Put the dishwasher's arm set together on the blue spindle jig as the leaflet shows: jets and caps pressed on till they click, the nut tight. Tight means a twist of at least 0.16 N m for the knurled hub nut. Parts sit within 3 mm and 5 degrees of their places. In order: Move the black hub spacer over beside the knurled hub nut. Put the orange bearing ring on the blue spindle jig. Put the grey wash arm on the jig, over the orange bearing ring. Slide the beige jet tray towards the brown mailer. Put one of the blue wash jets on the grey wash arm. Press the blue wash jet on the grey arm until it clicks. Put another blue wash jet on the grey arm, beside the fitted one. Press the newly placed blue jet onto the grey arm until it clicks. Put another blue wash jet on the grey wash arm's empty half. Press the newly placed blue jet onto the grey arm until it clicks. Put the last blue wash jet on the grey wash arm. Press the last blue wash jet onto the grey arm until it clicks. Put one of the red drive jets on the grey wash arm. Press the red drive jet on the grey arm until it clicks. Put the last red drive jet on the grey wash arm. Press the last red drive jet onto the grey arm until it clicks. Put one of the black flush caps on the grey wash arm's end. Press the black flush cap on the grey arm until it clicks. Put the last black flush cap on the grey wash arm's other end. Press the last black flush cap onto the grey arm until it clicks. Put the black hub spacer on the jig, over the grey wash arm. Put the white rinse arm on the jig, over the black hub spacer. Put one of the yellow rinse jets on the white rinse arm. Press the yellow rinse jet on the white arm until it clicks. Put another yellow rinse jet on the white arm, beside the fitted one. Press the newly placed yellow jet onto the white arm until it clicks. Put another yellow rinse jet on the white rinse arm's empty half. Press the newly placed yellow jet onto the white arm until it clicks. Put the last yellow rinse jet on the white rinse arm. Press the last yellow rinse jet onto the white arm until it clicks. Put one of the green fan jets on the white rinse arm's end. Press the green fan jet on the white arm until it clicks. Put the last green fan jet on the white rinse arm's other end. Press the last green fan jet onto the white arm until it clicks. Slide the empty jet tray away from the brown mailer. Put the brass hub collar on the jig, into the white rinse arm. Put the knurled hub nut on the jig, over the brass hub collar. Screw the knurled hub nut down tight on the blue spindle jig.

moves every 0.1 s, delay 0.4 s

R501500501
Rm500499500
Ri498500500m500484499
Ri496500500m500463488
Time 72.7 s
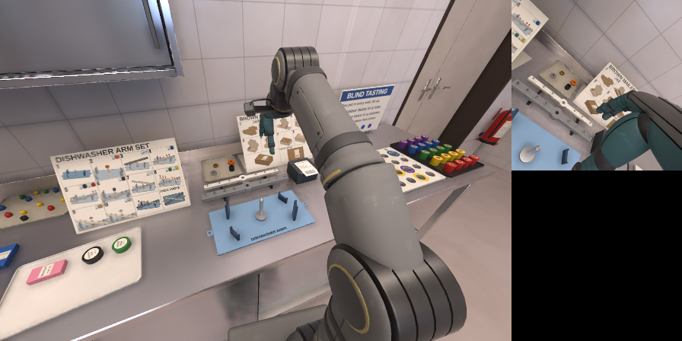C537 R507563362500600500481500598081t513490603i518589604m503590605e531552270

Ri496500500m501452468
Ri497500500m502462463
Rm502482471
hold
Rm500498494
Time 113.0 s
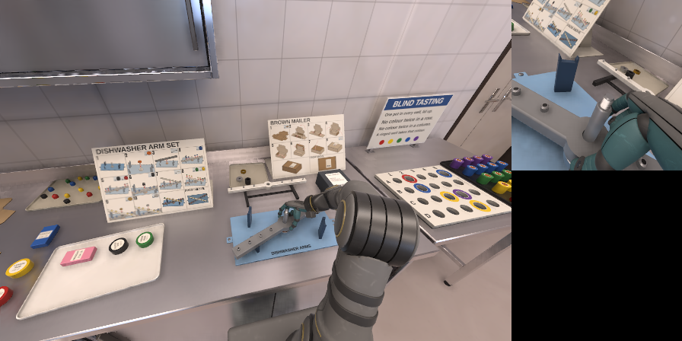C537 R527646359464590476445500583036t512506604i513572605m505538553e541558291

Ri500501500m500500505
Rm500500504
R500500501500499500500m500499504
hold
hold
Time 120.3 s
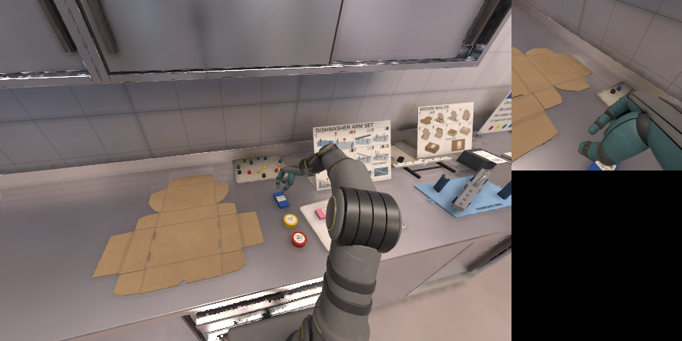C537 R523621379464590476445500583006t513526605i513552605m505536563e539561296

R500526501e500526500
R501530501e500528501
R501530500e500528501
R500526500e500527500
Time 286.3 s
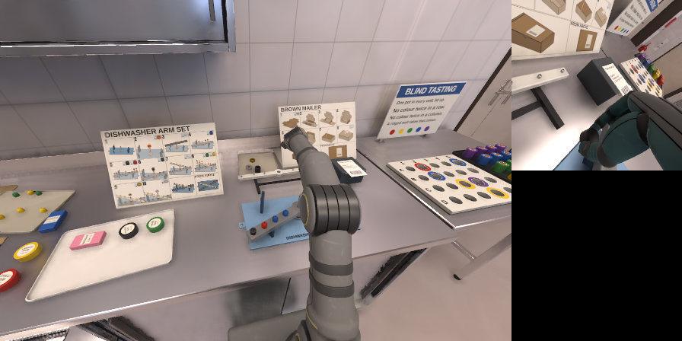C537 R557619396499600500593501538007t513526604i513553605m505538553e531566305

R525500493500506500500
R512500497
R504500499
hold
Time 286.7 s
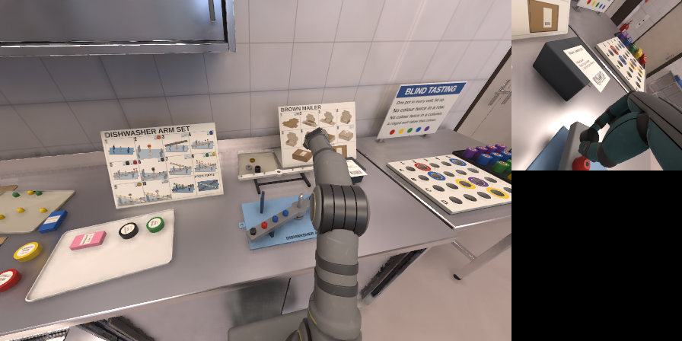C537 R575620391500600500598500519007t513526604i513553605m505538553e536566306

hold
hold
R501505502
R501510504
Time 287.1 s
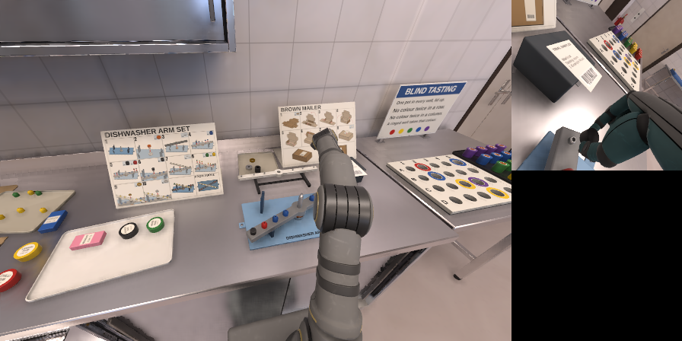C537 R580620389500600500599500516007t513526604i513553605m505538553e538567306

R501514504
R501515504
R501514502
R500512501
R500508501
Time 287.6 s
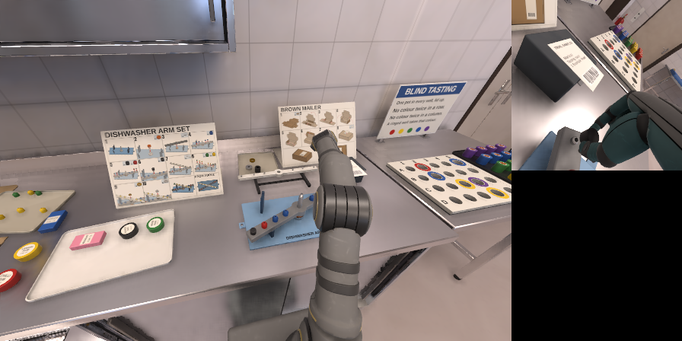C537 R580622390500600500599500516007t513526604i513553605m505538553e538567307

hold
hold
hold
R500500500t499507498i501492498
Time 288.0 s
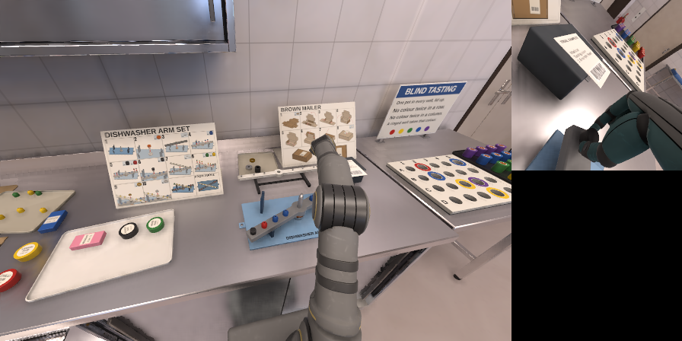C537 R580627391500600500599500516007t513526604i513553605m505538553e538568308

Rt500502499i501497499
Rt500499500i500501500
R500499500t501499500i500501500
R501492500t501498500i500502500
R501485500t500498500i500502500
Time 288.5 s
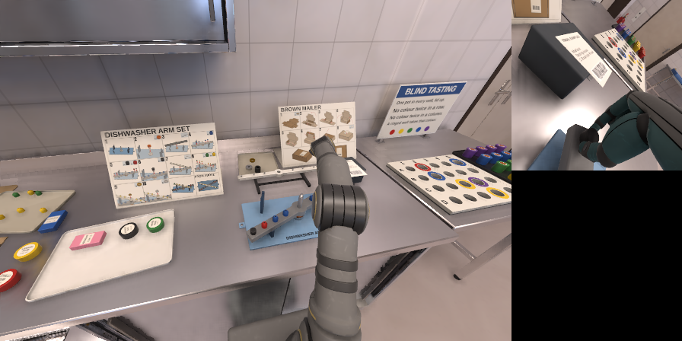C537 R580627391500600500599500516007t513526604i513553605m505538553e538569308

R501486500t500497500i500503500
R500492500t499502501i499499501m500499510
R500497500t500504501i500497501
Ri500496500
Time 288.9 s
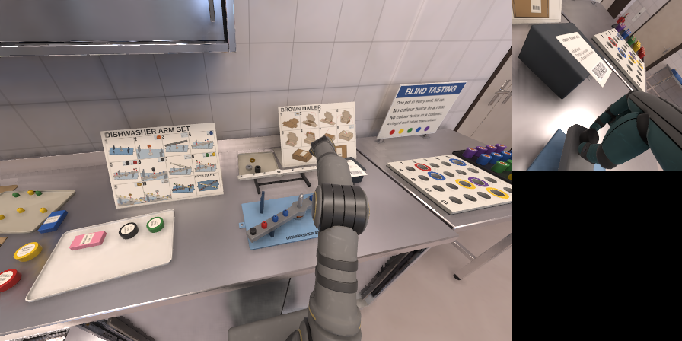C537 R580627391500600500599500516010t513524604i513555605m505538553e538569308

Rt500506500i501493500
Rt500506500i501493500
Rt500505500
Rt500505498i500495498m500500499
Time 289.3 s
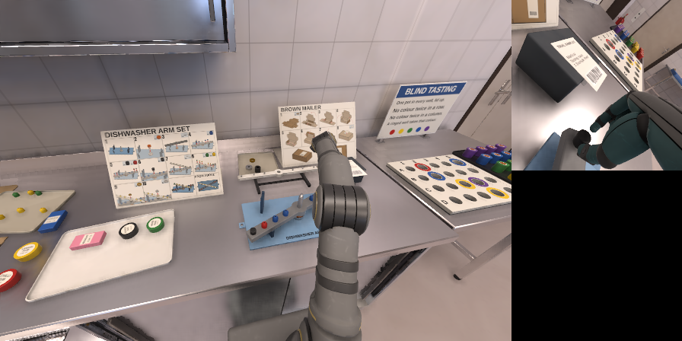C537 R580623391500600500599500516010t513524605i513556606m506536559e538568308

R500501500t500502500i500498500m499500500
R500503500
R500506500
R500509500
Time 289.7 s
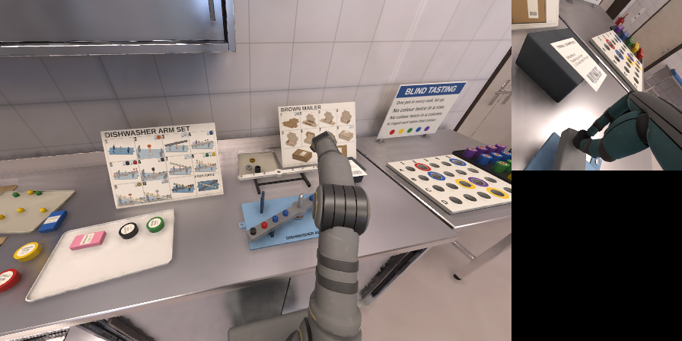C537 R580623391500600500599500516000t513530605i514548606m505537563e538568308

R500513500
R500514500i500500499
R499512501t500500499
R499512501i500501499
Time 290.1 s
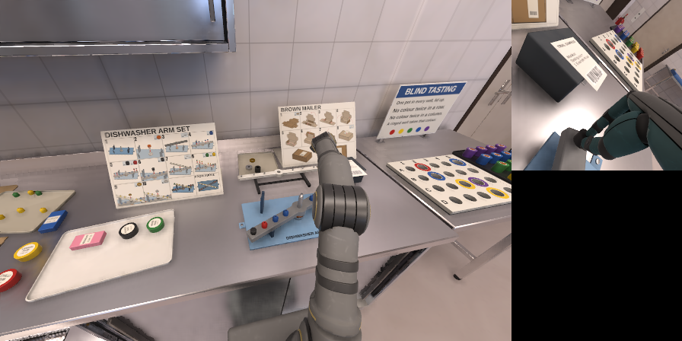C537 R580624391500600500599500516000t513532605i514546606m505537562e538568308

hold
hold
Ri500499500
Rt500502500
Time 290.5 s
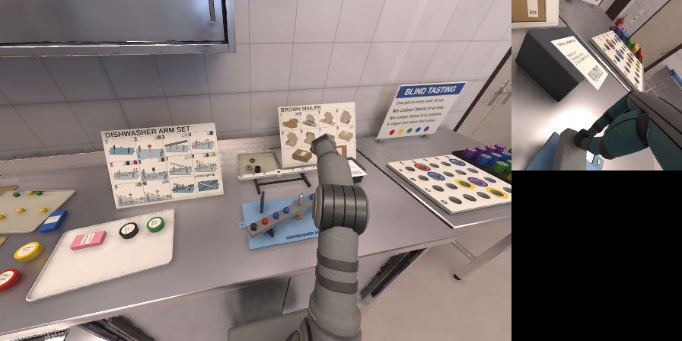C537 R581625391501600501599499516000t513531605i514547605m505537563e538568308

hold
R498512501
R499513501i500497500
hold
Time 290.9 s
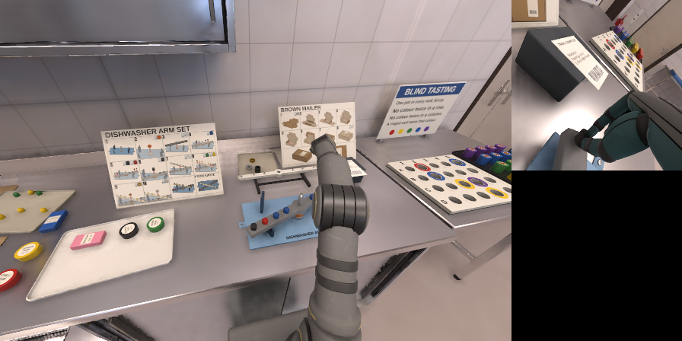C537 R581625391501600501599499516000t513531604i513548605m505537563e538568308

Ri501496500
hold
Rt501502500i501496499
Ri501496499
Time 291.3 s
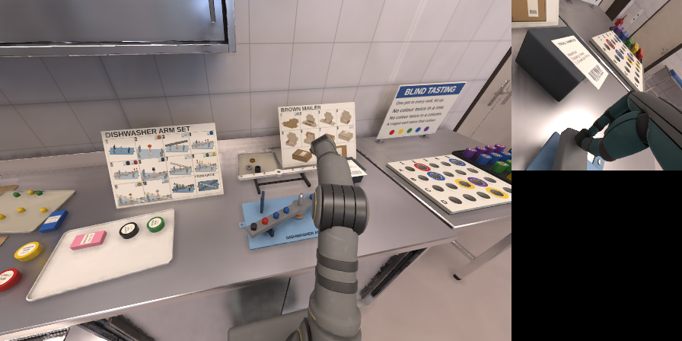C537 R581625391501600501599499516000t512532604i513549606m505537563e538568309

R498513501i500495499
R498514501
R498515501t501503500
R498516501i501495498
Rt502503500
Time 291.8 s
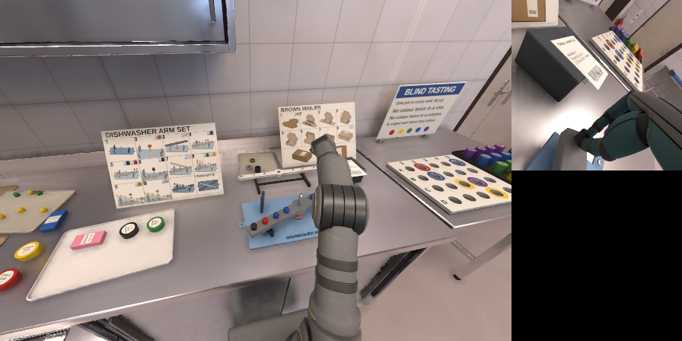C537 R581625391501600501599499516000t512531605i514548606m505537563e538568309

Ri501494498
Rt502503499
Ri501493498
hold
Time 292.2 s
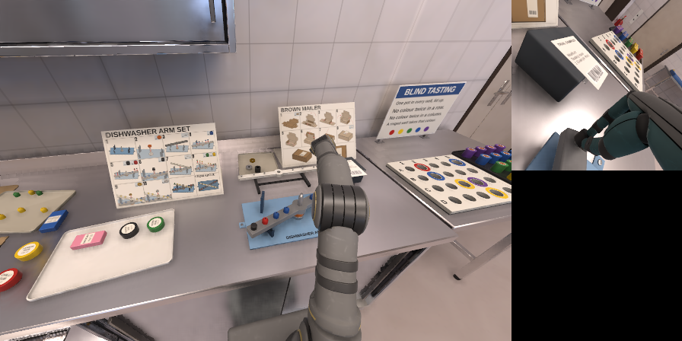C537 R581625391501600502599499516000t512531605i513548606m505537563e538568309

R499514501i501492497
R498511501
R498508501t502504499
R498505501t503504499
R498502501i502491497
R499500501
R499498501
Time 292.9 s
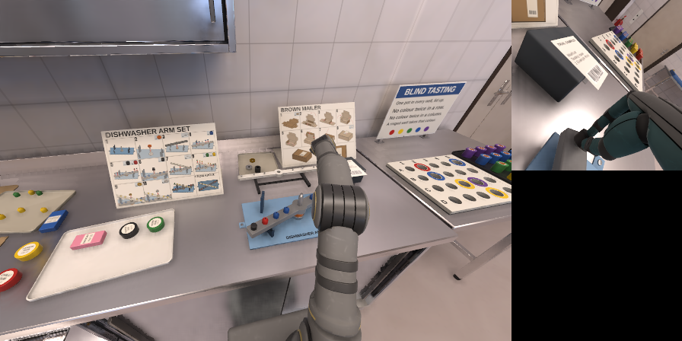C537 R581625391501600501599499516000t512531605i513548606m505537563e537568309

R499495500i501491497
R499493500
R499491500m501500500
R500493500t500503499i500497499
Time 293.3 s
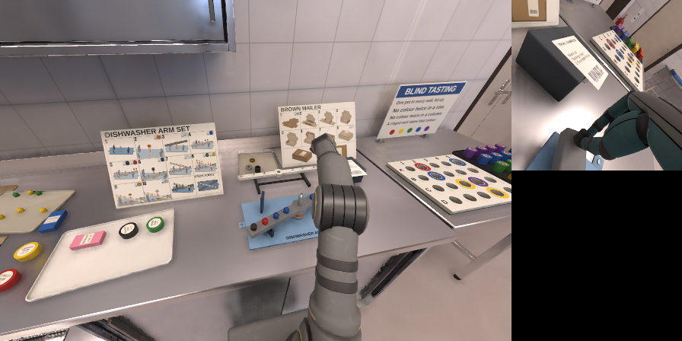C537 R581625391500600500599500516000t514532605i514546605m505537563e537568308

Rt499500499i499504501
R501498500t498499500i499506502
Rt498498500i499506502
Rt499499500
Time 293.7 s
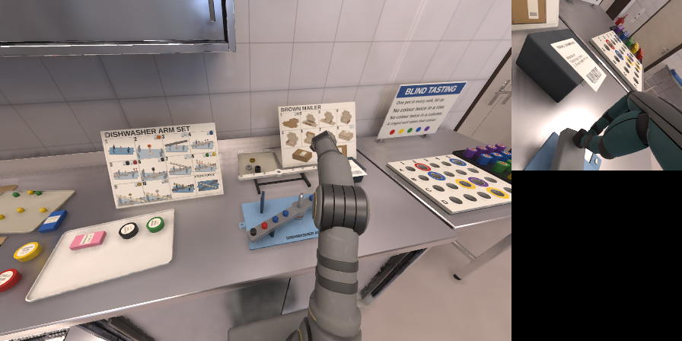C537 R580622391500600500599500516000t514533604i515541603m505537563e537568307

hold
Rt500497500i500503500
R501499501499498502500t500492500i499508499
R502498501499496504500t500487501i499513500
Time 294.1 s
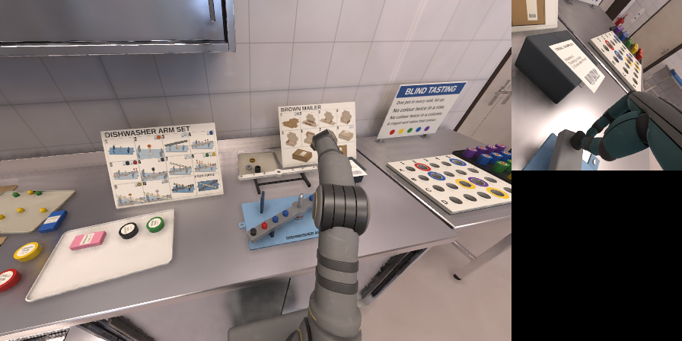C537 R580622391500600500599500516000t513532604i514547605m506537563e538568307

R503498502498493506500t500489500
R503498502498492508500
R504499502497491509500
R504499502497490510500
R504500502497490510500
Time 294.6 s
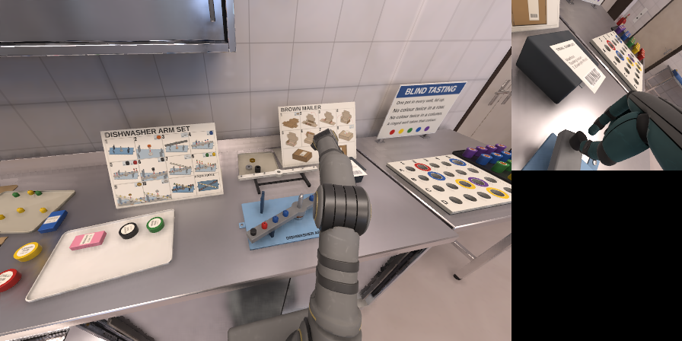C537 R581621391498600499598502517007t513525604i513553605m506537563e538568308

R504500502498491509500
R504501502498492508500
R503501502499494506500
R501504501499496504500
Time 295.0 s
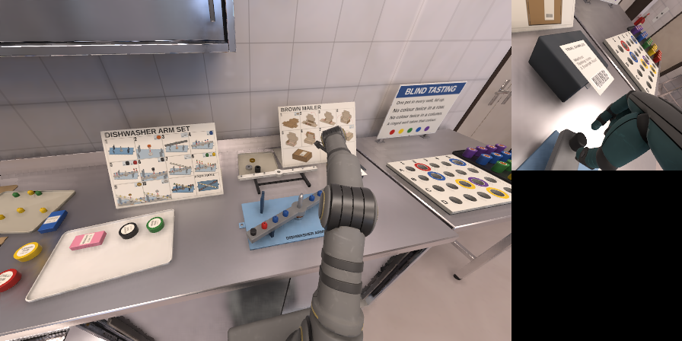C537 R582621391487599495595514528018t513518604i512560606m506537563e543569308

R499506500
R498509499
R498510499
R498510499
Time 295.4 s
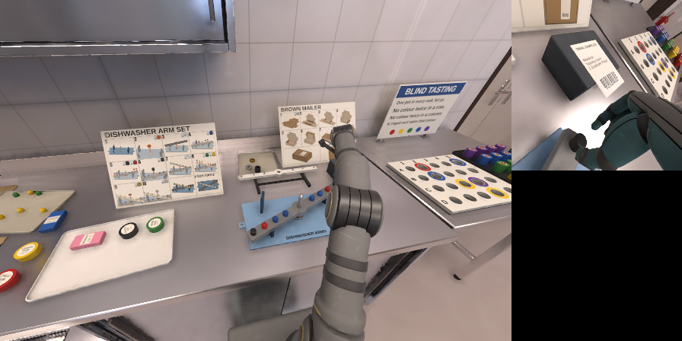C537 R582621392480598491591522536018t512518604i512560606m506537563e545571309

R498509500
R498506500
R499504500t500502500i500496499
Rt500504500i500493499
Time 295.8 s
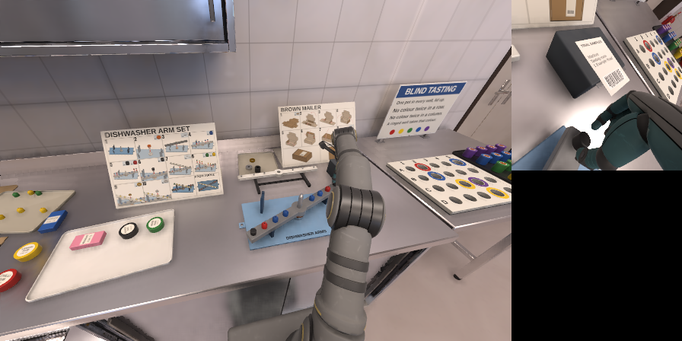C537 R582624392478597491590524537018t512518604i512560606m506537563e546571309

R500501500t500504500i500494500
Rt500504500i500496500
Rt500503500i500497500
Rt500503500
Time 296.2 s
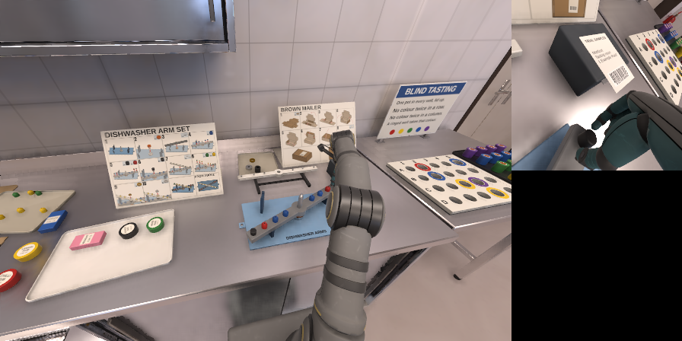C537 R581626392478597491590524537018t513518604i513560606m506537563e545571309

Rt500501500
Rt500503499i500496499m500500499
Rt500505499i501494499m500500497
Rt501504499i501496499
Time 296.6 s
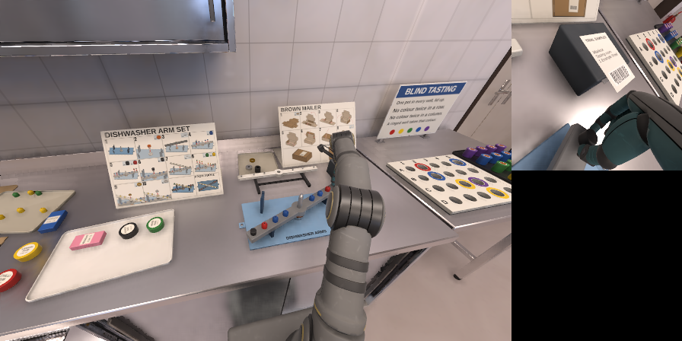C537 R581626392478597491590524537010t513523604i513554605m506537563e545571309

Ri501495499m500500497
R499500500501500498500t501505499m500500497
R499499500502500495500t500505499
R497499499504500491500t500506499i500495499m500500497
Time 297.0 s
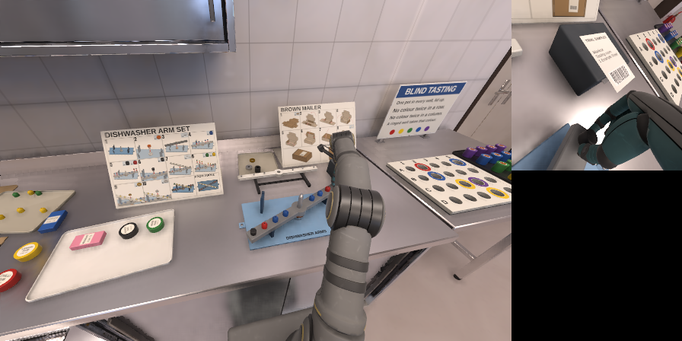C537 R581626392478597491590524537009t513524604i513553605m506537562e545571309

R497499499505500487500
R496500498507500484500i501494499m500500498
R496500498507500482500i501493498
R496499498508500482500m500500499e485489487
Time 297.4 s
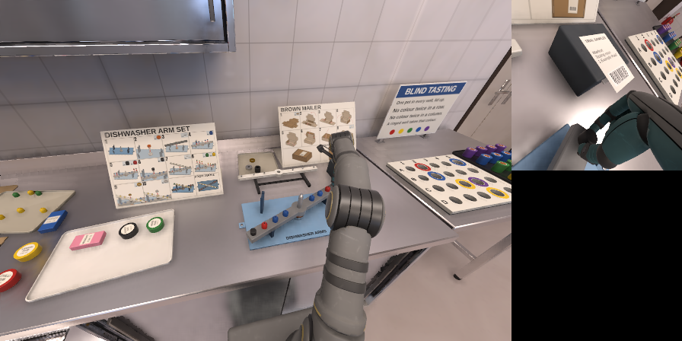C537 R581626392480598492590522537009t513524604i513552605m506537558e545570308

R496499499507500483500i501494498
R496499499506500486500t501507498m500500499
R497500499504500489500
R498500500503500493500t501508498i501493498
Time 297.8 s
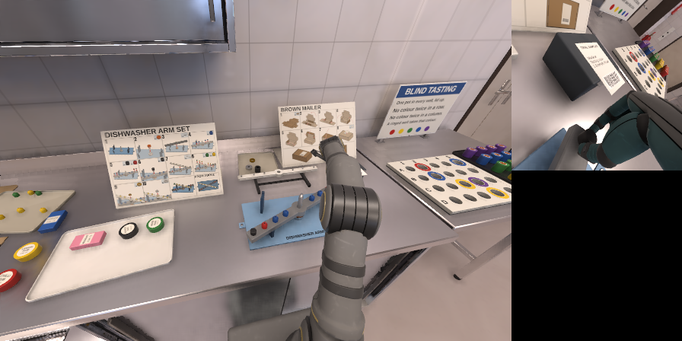C537 R581626391500600500592500538008t513524604i513552605m506537556e538565303

Rm500501499
Ri501492497
Rm500501498
Rt500508498i501491497
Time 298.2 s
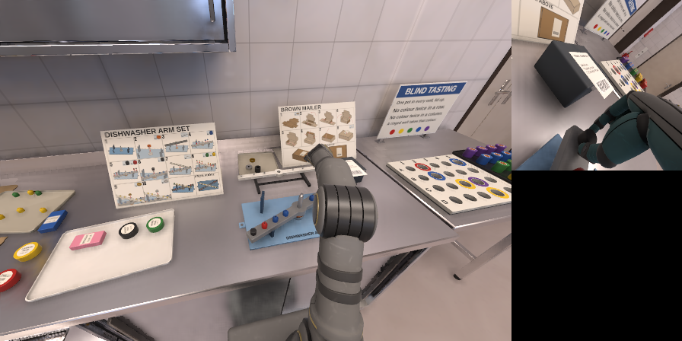C537 R580626391514599506591484537008t513524604i513552605m506537555e535563301

hold
Rt500509498
R500501500t501509498
Rt501507498i501493498
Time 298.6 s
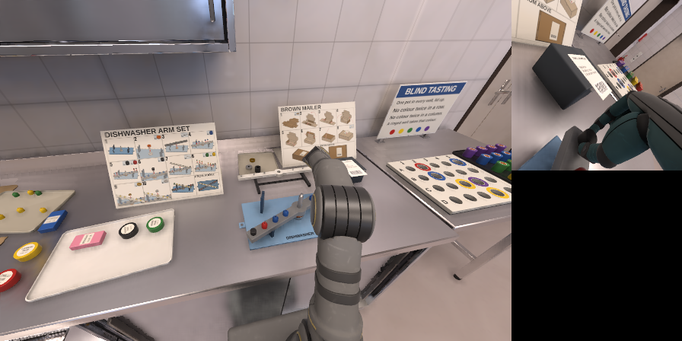C537 R580626391518598507591481537008t513524604i513552605m506538554e534563301

Rt500502499i500498499
R500500500500499500500t500499500i500501500
Rt500498500i500501500
R501499500500500500500t500498500i500502500
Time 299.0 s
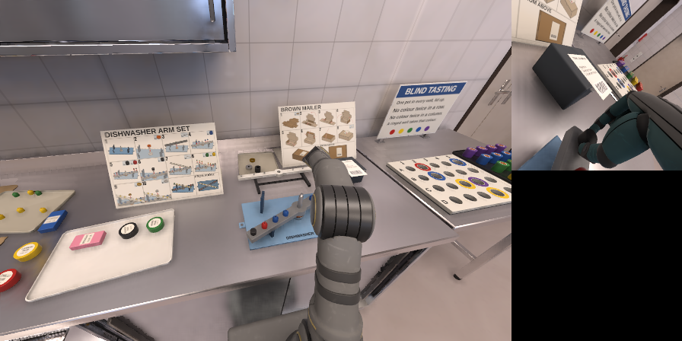C537 R580626391518598507591481537008t513524604i513552605m506538553e534563301

R501497500499501503500t500497500i500502500
R501493501497500506500t500497500i500504500
R501491501496500510500i500504500m500499503
R501490501495499511500m500500505
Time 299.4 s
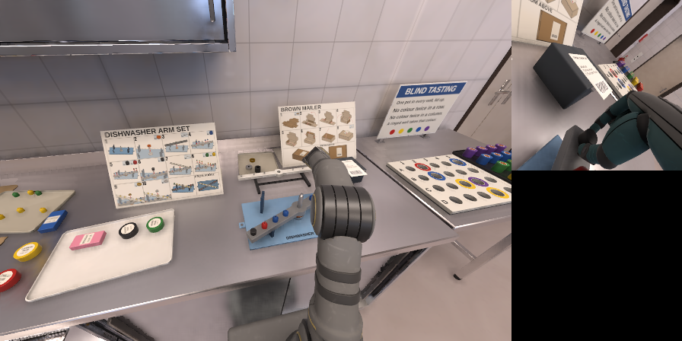C537 R580626391518598507591481538011t513523604i513554605m506538553e534563301

R502491500495500511500i500502500m500500505
R502493501496500509500m499500505
R501495501498500506500i500501500m499499504
Rm500500502
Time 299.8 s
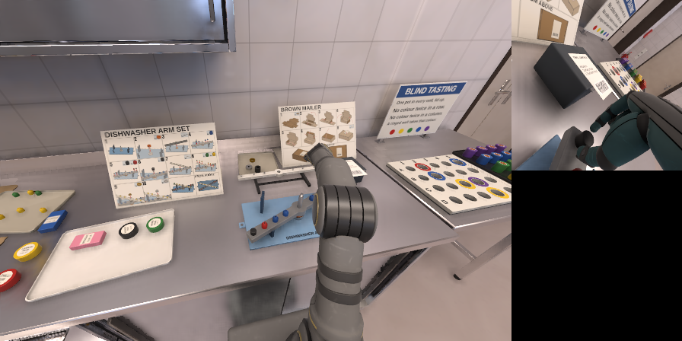C537 R580624391510599504592489538015t513520604i513558605m506538554e537563302

Rm500500502
Rm500500502
hold
hold
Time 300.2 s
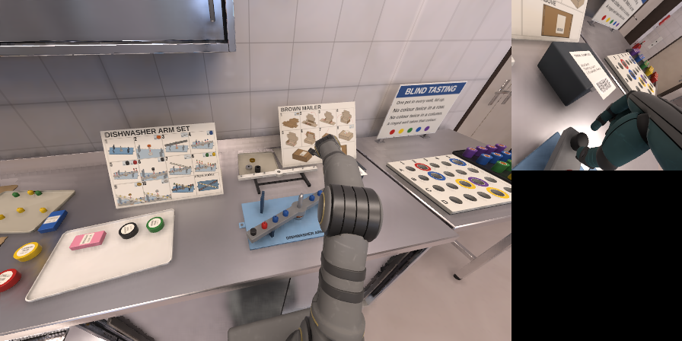C537 R580622391501600500592499538016t513520604i513559605m505537559e539564303

R500502500t500504500i500496500m500500501
R499503501
Rt500504500i500496500
Rt500504500i500496500
Ri500496500
R500500500t500503500i500496500
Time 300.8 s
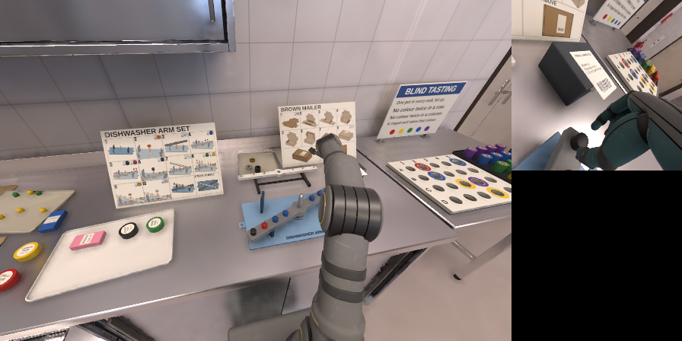C537 R580622391500600500592500538016t513520604i513559605m505537562e539564303

R500502500t500503500i500496500
R500504500t500504500i500496500
R501506500i501496500
R501509500t500504500i501496500
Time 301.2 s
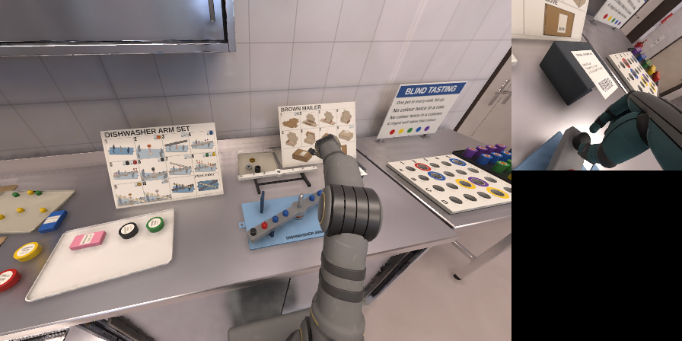C537 R580623391500600500592500538008t513525604i513554605m505537562e539565303

R500510500t499500500i500499500
R500512500t500505499i500495499m500500499
R499511500t500509497i501490496m500500497
Rt501510497i502488496
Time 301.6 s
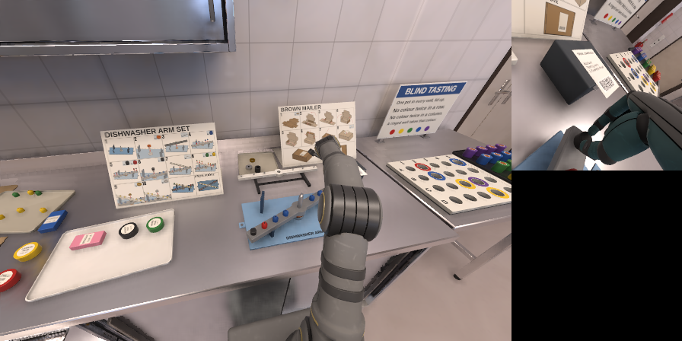C537 R580624391500600500592500538002t513529604i513549605m505537562e539565303

Rm500500497
R501503501500500500500m500500497
hold
hold
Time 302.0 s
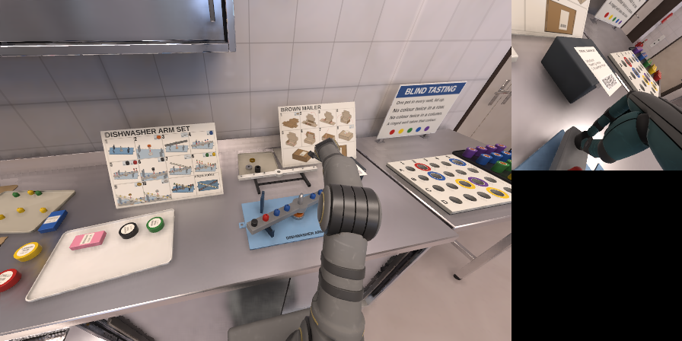C537 R580627391500600500592499538000t513531604i513549606m505537561e539564303

Rm500500497
hold
hold
R500506501m500500498
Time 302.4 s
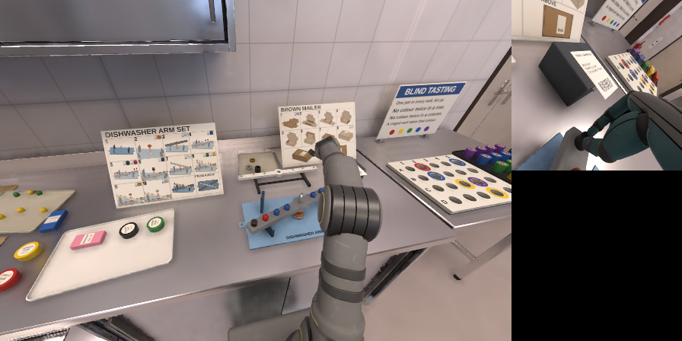C537 R580623392501600502592498538000t513532603i513548605m505537558e539564303

R500505501
R500504501
R500503500
R500502500
R500502500499500500500
